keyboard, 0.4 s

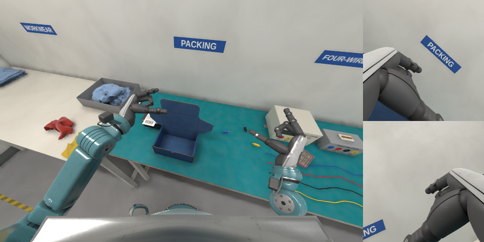R 283 303 245, -34 -2 94, 77 -58 27, 72, tips 15 -12 123, 16 105 124, 6 43 74. L -78 282 329, 93 8 35, 35 2 -94, 72, tips 15 12 123, 16 -105 124, 6 -44 74. Base. Head 0 50. Camera 650, 0 77 64, 100 0 0

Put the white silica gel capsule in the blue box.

R> a9 f98 s7 k23 q7 j7 x1 L> x1
